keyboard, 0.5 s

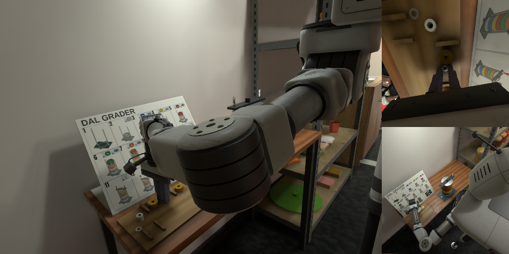R -117 387 548, 0 100 -1, -79 0 61, 14. Base. Camera 407, -3 30 95, 100 9 0

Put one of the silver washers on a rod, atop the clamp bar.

> d2 r37 w2 x6
